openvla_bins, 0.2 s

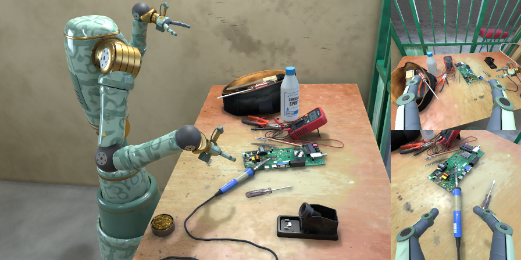R 92 76 1069, 64 32 70, 63 31 -71, 44, tips 0 -28 96, 0 27 97. L -48 -353 1288, 86 45 -23, -45 48 -76, 83, tips 0 50 96, 0 -49 97. Camera 734, -11 -86 -50

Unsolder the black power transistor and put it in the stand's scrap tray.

123 144 133 128 128 132 137 128 128 128 128 128 128 128 128 128 128 128 128 255 128 128 128 128 128 128
